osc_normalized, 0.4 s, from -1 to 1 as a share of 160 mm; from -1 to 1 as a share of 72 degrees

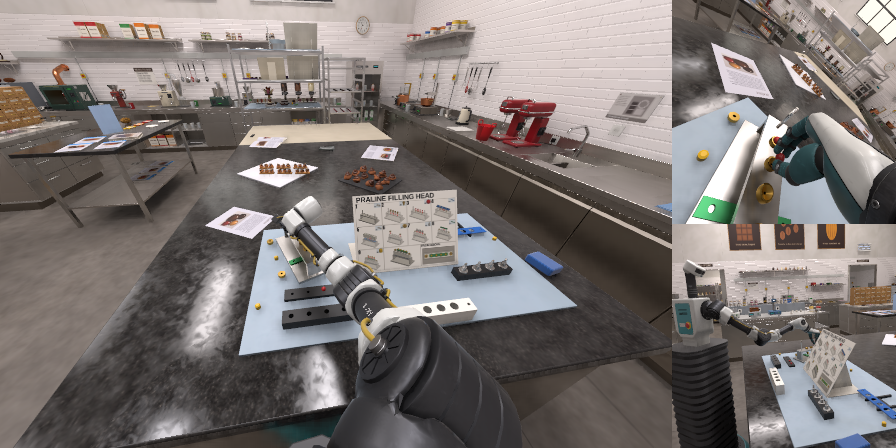R 563 -627 128, 17 -12 -98, 80 -56 21, 8, tips 16 33 124, 24 55 125, 6 57 126, -10 43 56, -22 42 51. Base. Head -58 34. Camera 39 -81 666, 43 -70 -57, -85 -53 0

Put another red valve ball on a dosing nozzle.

[0.005, 0.006, -0.039, 0.000, 0.000, 0.000, 1.00, 0.000, 0.000, 0.000, 0.000, 0.000, 0.000, 0.000, 0.000, 0.000, 0.000, 0.000, 0.000, 0.000, 0.000, 0.000, 0.000, 0.000, 0.000, 0.000, 0.000]
